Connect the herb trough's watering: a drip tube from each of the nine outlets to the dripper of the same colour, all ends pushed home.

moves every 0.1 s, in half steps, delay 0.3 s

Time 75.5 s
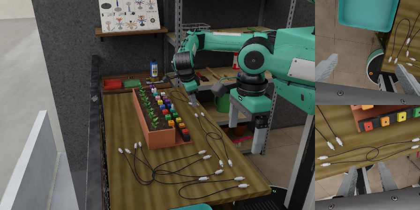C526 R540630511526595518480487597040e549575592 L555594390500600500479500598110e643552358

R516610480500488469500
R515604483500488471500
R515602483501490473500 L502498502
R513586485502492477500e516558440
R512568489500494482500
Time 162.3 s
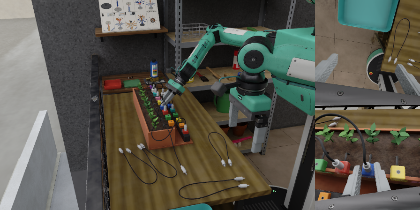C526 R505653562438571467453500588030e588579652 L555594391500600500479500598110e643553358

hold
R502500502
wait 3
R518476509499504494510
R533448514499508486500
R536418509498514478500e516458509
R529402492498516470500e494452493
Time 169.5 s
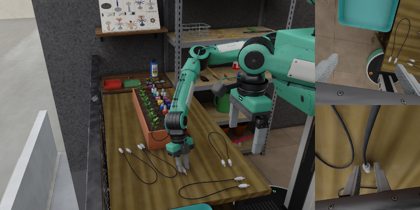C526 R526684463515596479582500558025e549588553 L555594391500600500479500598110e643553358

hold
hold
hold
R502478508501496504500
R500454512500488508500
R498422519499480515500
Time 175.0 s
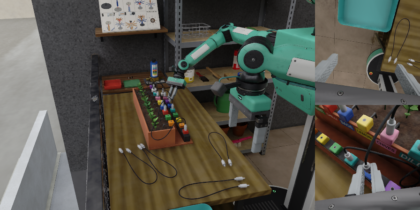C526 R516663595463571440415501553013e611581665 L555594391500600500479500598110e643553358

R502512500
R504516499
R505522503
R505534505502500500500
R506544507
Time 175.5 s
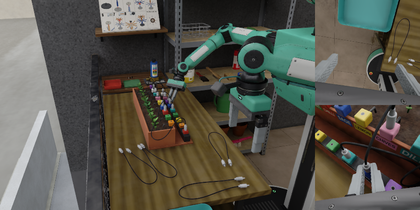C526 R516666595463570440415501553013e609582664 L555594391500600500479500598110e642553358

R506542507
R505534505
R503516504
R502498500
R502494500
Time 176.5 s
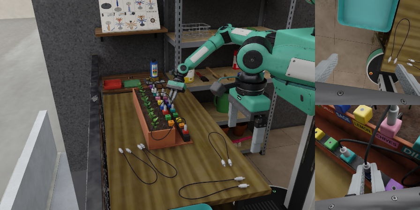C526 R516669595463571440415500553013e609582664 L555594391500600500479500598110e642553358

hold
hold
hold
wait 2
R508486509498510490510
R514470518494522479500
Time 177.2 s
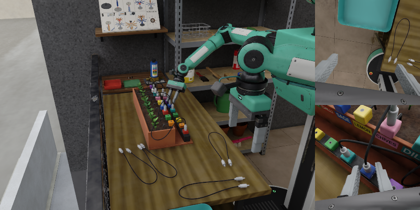C526 R516668595463571440415500553030e609582664 L555594391500600500479500598110e643553358

R521446522493528473500
R524428518493528473500
R524422495493528473500
R523430465492528471500
R528454435492526471500
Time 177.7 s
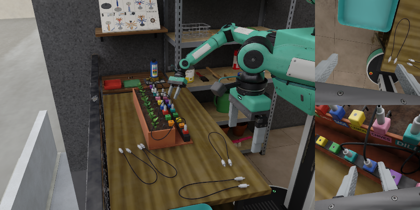C526 R519661598464574443425515565040e614581666 L555594391500600500479500598110e643553358

R534478418492528471500
R537492411492528471500
R538498413492528471500
R538500413492528471500e449484480
R538500413492528471500e446480476
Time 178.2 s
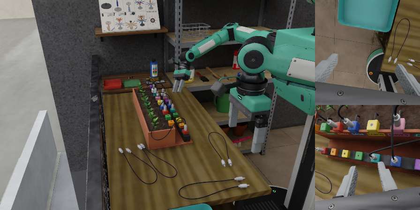C526 R526649585470579446450535579040e617580667 L555594391500600500479500598110e642553358

R539498411490528471500e442480473
R537498411490528471500
R537498411493528473500
R538500413493528473500
R539498411492528471500
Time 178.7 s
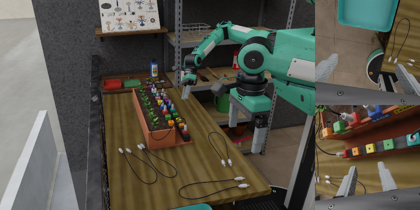C526 R535649562477582447483550585040e604577662 L555594391500600500479500598110e642553358

R539498411492528471500e429482451
R537498411492528471500e427482443
R537498411490528471500e430488439
R539498411490528471500
R539498412492530471500
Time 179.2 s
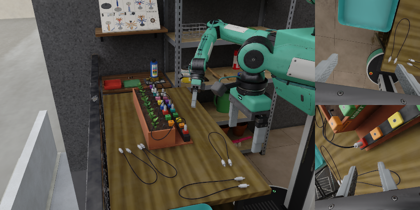C526 R544649539485583447517555582040e587573651 L555594391500600500479500598110e643553358

R538498413493530473500
R537498411493528473500e441510428
R537498411492528471500e444512424
R537498411492528471500e448516425
R538498413490528471500e455522428
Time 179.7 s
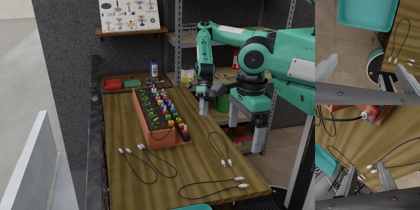C526 R554649515492582444551552569040e570572635 L555594391500600500479500598110e643553358

R538500413491528473500e458530425
R536508415493528473500e462542424
R534520418492528471500e472574430
R527544433490528471500e491618453
R519566453491528473500e514654479
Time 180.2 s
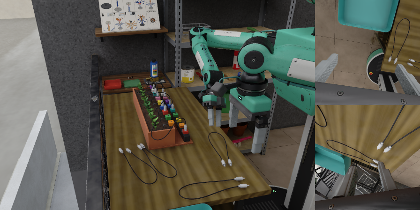C526 R563649492498580440578539549040e557577616 L555594391500600500479500598110e643553358

R514578471491528473500e538674496
R511578482493528475500e560676502
R508572488493528475500e576666505
R506558491493528473500e586648503
R505542495493524477500e578616501
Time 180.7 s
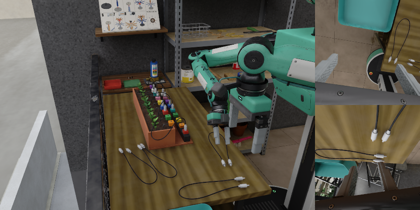C526 R569664477502575434595519525040e557608605 L555594391500600500479500598110e643553358

R504528497494518483500e563584498
R502512498496510491500e536546497
hold
hold
hold
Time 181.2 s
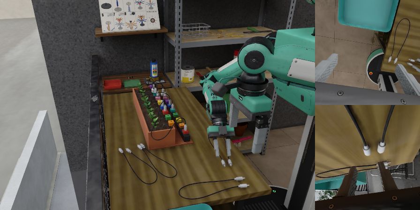C526 R570676475503571430600500505040e576642605 L555594391500600500479500598110e643553358

hold
hold
R501500506
hold
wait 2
R504512501498498500480e516516497
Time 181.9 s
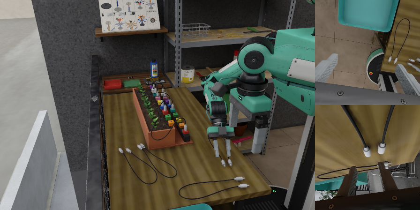C526 R569676475503571430600500504040e578644606 L555594391500600500479500598110e643553358

R507524503498496502500e532534496
R507532503e540542494
R504532501e537538492
R502524502e531530492
R502514502e521522494
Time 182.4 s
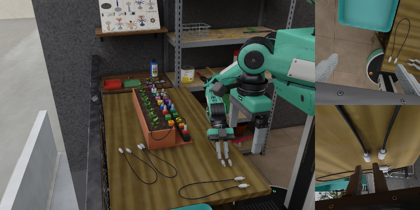C526 R570680475504571429600500506020e581647606 L555594391500600500479500598110e643553358

Re511512496
hold
R500498502
hold
hold
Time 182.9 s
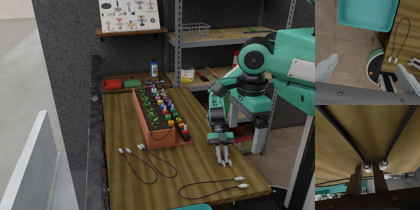C526 R570684475504571429600501506020e588654604 L555594391500600500479500598110e643553358

hold
R502498502500500500480
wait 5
R497486517503496504500
R493470536507492507500
R488448560513486514500
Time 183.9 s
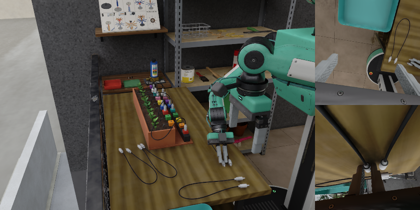C526 R570684475504571430600500506013e588654604 L555594391500600500479500598110e643553358

R483434577518482519500
R480430592521480522500e462426557
R477438598523480522500e468422562
R475448607522480520500
R475456611522478520500
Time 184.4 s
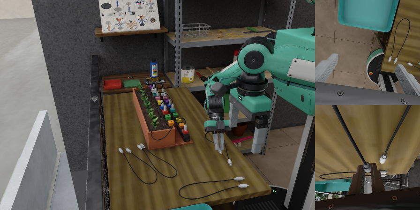C526 R567673488502578438598510517013e583646611 L555594391500600500479500598110e643553358

R474462613523478522500
R472466616523478522500
R472470616520480520500
R472472616520480520500e531428571
R472472614523480522500
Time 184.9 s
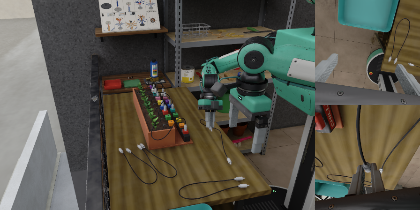C526 R560661516496589454589524538013e580627629 L555594391500600500479500598110e643553358

R470472614523480522500
R470470614523480522500
R470470614523480522500
R470470614523480522500
R472470614521480522500
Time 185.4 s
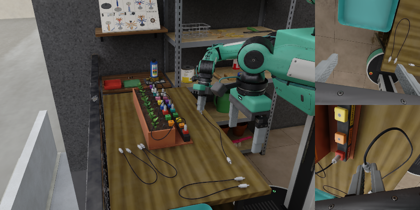C526 R552654546485594470575531559013e590609648 L555594391500600500479500598110e643553358

R472470614521480522500
R472470614523480522500
R470470612523480522500
R467470611523480522500
R465470611522480520500
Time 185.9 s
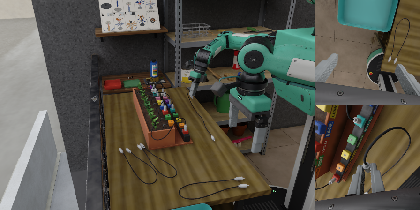C526 R544646576470594484556530577013e607593663 L555594391500600500479500598110e643553358

R463470609520480520500
R449474600521478522500
R433482583523478524500
R418508539523480522500
R413538495521480522500
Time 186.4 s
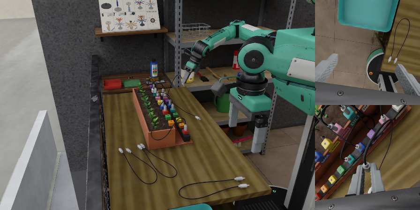C526 R534639605455589495535523591013e626577669 L555594391500600500479500598110e642553358

R433572479521480522500
R458590484521482522500
R484584489518484519500
R494568491513486516500
R499548494508490511500
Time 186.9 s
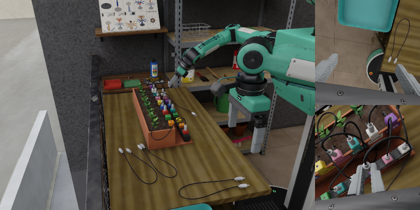C526 R515648610438579502513509599013e620583668 L555594391500600500479500598110e642553358

R499530496505496505500
R502512498502498502500
R502504498
hold
hold
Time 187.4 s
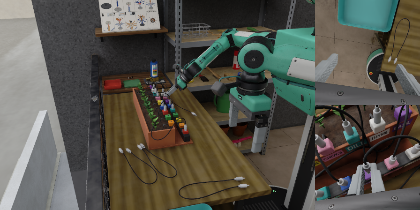C526 R513662609431572503504500600013e616589666 L555594391500600500479500598110e643553358

hold
hold
hold
R502496498
hold
